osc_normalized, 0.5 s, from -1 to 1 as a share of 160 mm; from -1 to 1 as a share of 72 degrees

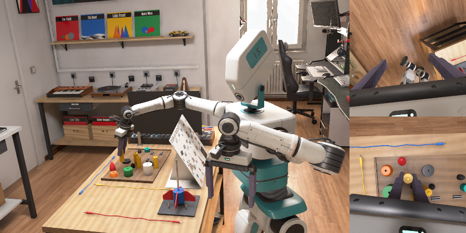R 612 -537 111, 21 -18 -96, -65 -76 0, 24. L 365 393 283, 0 0 -100, 70 -71 0, 128. Base. Camera 780 1282 890, -25 -92 -31, -96 29 -7

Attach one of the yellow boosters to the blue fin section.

[-0.294, 0.546, 0.360, -0.001, 0.003, 0.194, 1.00, 0.000, 0.000, 0.000, 0.000, 0.000, 0.000, -1.00, 0.000, 0.000, 0.000]
